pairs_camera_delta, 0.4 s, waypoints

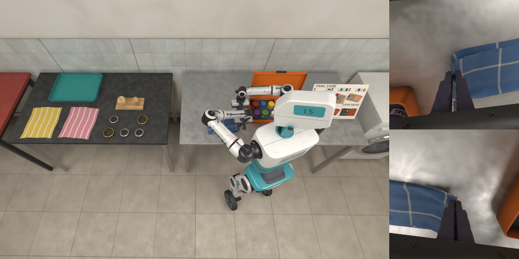R 353 -108 1749, 1 66 75, 100 -5 3, 2. L 358 -34 1708, -1 28 96, -100 4 -2, 8. Base. Camera 1530, -1 -48 -87

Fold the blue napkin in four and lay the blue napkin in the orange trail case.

R: position x=-1 y=-2 z=-6 rotation rx=+0.5 ry=+0.4 rz=-0.2 grip=-2 | L: position x=-1 y=-3 z=-6 rotation rx=-0.4 ry=+0.1 rz=-0.5 grip=-3
